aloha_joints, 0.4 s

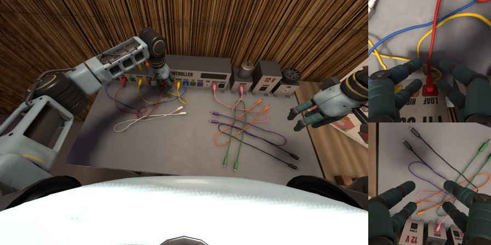R joints 60 106 -50 137 104 -92 -65, 300 -357 189, -1 0 -100, -17 99 0, 40, tips 18 -28 131, 19 28 131, -19 28 131, -19 -28 131. L joints 71 22 -75 73 68 -90 -51, 558 99 50, 5 0 -100, 16 99 1, 22, tips 18 21 130, 19 -18 130, -19 -19 130, -19 20 130. Torso joints 713. Base. Head 0 63. Camera 117 -2 543, 45 0 -89, 0 -100 0
[1.233, 0.377, -1.305, 1.271, 1.192, -1.565, -0.887, 0.20, 0.018, 0.021, 0.130, 0.019, -0.018, 0.130, -0.019, -0.019, 0.130, -0.019, 0.020, 0.130, 1.052, 1.846, -0.870, 2.400, 1.808, -1.608, -1.138, 0.36, 0.018, -0.028, 0.131, 0.019, 0.028, 0.131, -0.019, 0.028, 0.131, -0.019, -0.028, 0.131, 0.713, 0.000, 0.000, 0.000, -0.001, 1.101]

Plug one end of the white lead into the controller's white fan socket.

[1.268, 0.612, -1.258, 1.606, 1.291, -1.679, -0.808, 0.37, 0.018, 0.029, 0.132, 0.019, -0.029, 0.131, -0.019, -0.028, 0.131, -0.019, 0.029, 0.131, 0.985, 1.320, -0.863, 2.405, 1.574, -1.758, -0.432, 0.35, 0.018, -0.029, 0.131, 0.019, 0.028, 0.131, -0.019, 0.028, 0.131, -0.019, -0.029, 0.131, 0.714, 0.000, 0.000, 0.000, -0.001, 1.100]
